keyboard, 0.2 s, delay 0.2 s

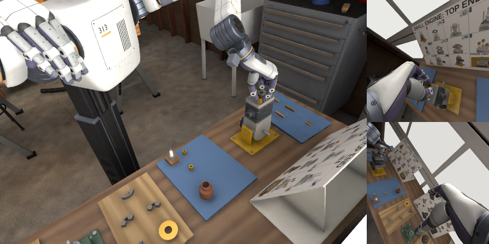R -240 173 363, 0 100 0, 91 0 -41, 96, tips 15 -12 123, 21 106 124, 4 106 125, -13 107 122, -28 104 102. L 191 449 591, 0 100 1, -98 0 17, 2, tips 15 -34 124, 16 -58 126, 6 -44 70, -10 -40 61, -21 -40 55. Base. Camera 668, -7 67 74, 99 10 0

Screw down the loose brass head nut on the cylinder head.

L> e18 x2 middle 0 0 -2 ring 0 0 -1 little 0 -1 -1
